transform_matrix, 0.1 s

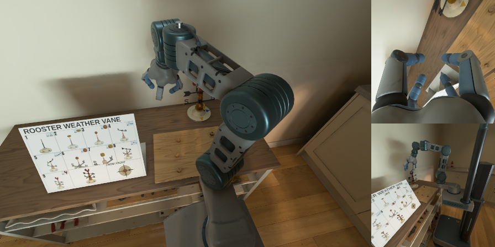R 567 115 331, 42 10 -90, -86 36 -36, 60, tips 0 -40 157, 39 0 157, 0 39 157, -40 0 157. Base. Head -13 48. Camera 17 145 722, 65 -15 -75, -23 -97 0
matrix: -0.288 -0.860 0.422 0.567 -0.928 0.359 0.098 0.115 -0.236 -0.363 -0.901 0.331; gripper: 0.060; thumb: 0.000 -0.040 0.157; index: 0.039 0.000 0.157; middle: 0.000 0.039 0.157; ring: -0.040 0.000 0.157
base: 0.000 0.000 0.000
head: -0.230 0.843

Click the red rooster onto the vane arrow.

done
